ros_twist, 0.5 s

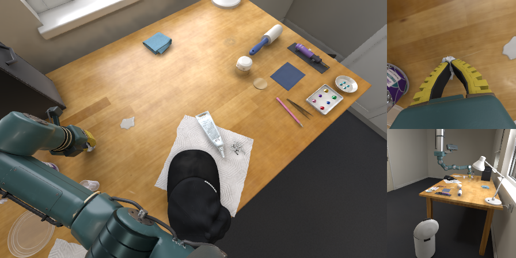R 580 175 769, 20 0 -98, 1 -100 0, 0. Base. Camera 244 -34 1279, 29 -22 -93, -61 -79 0

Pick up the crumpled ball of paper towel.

twist: {linear: {x: -0.012, y: -0.108, z: 0.047}, angular: {x: 0.00, y: 0.00, z: 0.00}}
gripper: {position: 0.000}
cmd_vel: {linear: {x: 0.000, y: 0.000}, angular: {z: 0.000}}
